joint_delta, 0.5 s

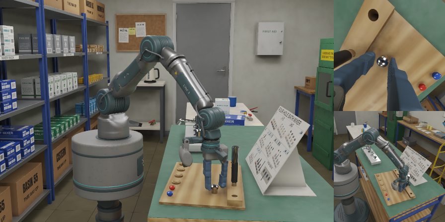R joints 45 47 88 0 45 -150, 473 -437 38, 0 0 -100, -97 -26 0, 36. Torso joints 175. Base. Camera 395 -1672 528, -6 98 -17, 100 6 0

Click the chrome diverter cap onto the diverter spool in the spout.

R497504501496491506464 B500500500
